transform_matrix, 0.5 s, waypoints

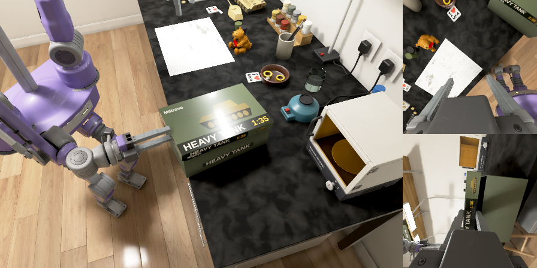R 493 14 888, 58 81 -8, -5 -6 -100, 29. L 327 427 1040, 0 0 -100, 0 -100 0, 80. Camera 834 -322 1501, -33 50 -80, 87 48 -5
right matrix: 0.811 -0.046 0.583 0.493 -0.585 -0.063 0.809 0.014 -0.001 -0.997 -0.078 0.888; gripper: 0.029
left matrix: 1.000 0.000 -0.002 0.327 0.000 -1.000 0.001 0.427 -0.002 -0.001 -1.000 1.040; gripper: 0.080

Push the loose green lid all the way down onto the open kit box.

right matrix: 0.811 -0.032 0.584 0.492 -0.585 -0.048 0.809 0.012 0.002 -0.998 -0.058 0.881; gripper: 0.023
